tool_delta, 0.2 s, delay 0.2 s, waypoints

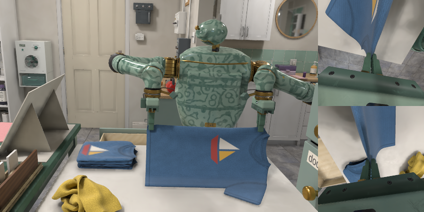R -18 369 1031, -1 100 -8, 6 -8 -100, 4. L 421 366 1044, 1 100 -6, -3 6 100, 4. Base. Camera 1346, 1 26 96, 100 -3 0

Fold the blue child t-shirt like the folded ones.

R500488455498500500496 L499511454502500500496 B500500500
